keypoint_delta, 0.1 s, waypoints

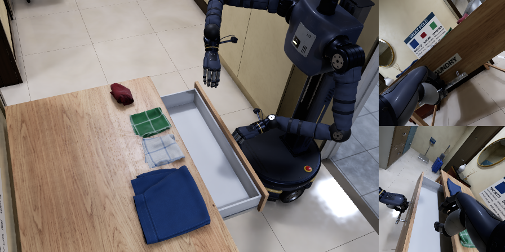R 181 1092 1261, 1 98 -21, 5 -21 -98, 30, tips 15 24 124, 21 69 126, 4 70 125, -12 69 121, -28 72 109. L 300 1389 1157, -53 82 -23, 76 58 30, 0, tips 15 -40 124, 21 -54 125, 4 -54 125, -12 -56 122, -28 -55 110. Base. Camera 2046, 5 74 67, 100 -6 0

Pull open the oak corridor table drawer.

R500501500500498496500500505t500499500i500500500m500500500r500500500l500500500 L503499501500500501500500500t502474488i499514493m501506497r501511494l502506498 B473500500
